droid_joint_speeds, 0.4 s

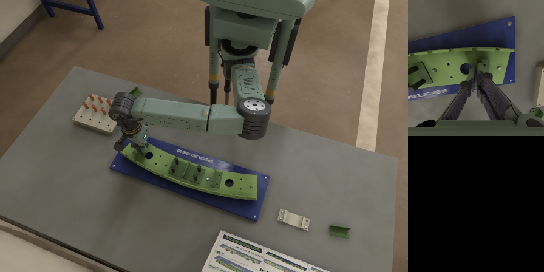R joints -28 111 83 106 68 91 -67, 638 -219 929, 0 0 -100, -21 -98 0, 2. Torso joints 602. Base. Camera 985 176 1823, -45 -20 -87, -36 93 -3

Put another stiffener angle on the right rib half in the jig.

[0.02, -0.02, 0.05, 0.02, 0.05, -0.03, 0.00, 1.00, 0.000, 0.000, 0.000, 0.000]
